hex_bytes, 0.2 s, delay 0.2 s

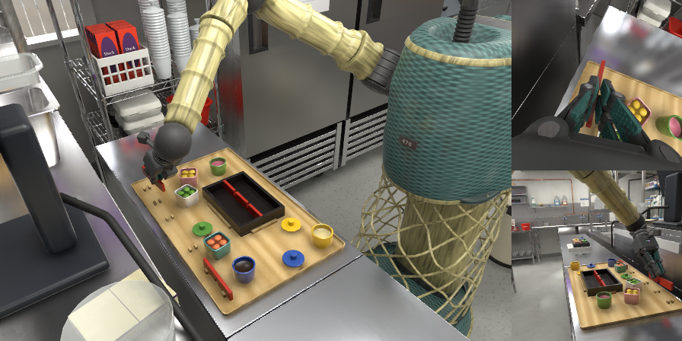R -307 643 920, -43 74 51, 77 0 64, 7. Base. Camera 739, -2 57 82, 100 4 0

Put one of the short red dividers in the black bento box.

75D8C67679307F3690FFF800800800
